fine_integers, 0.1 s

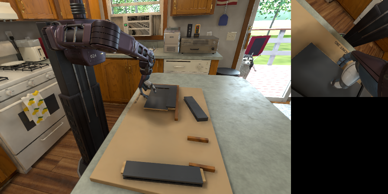R 424 44 50, 55 15 -82, -79 -22 -57, 44, tips 12 12 104, 20 67 105, 5 68 105, -8 34 55, -18 33 50. Base. Camera 730 -560 400, -43 77 -48, 88 47 -3
42443,4397,4964,-20805,15813,-5000,4353,1212,1153,10412,2011,6748,10501,525,6784,10522,-829,3364,5514,-1789,3288,4981,0,0,0

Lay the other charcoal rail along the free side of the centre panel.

41905,4270,5724,-20804,15813,-4999,4380,1216,1094,10405,2013,6727,10500,506,6810,10540,-836,3346,5463,-1739,3290,4912,0,-4,-2
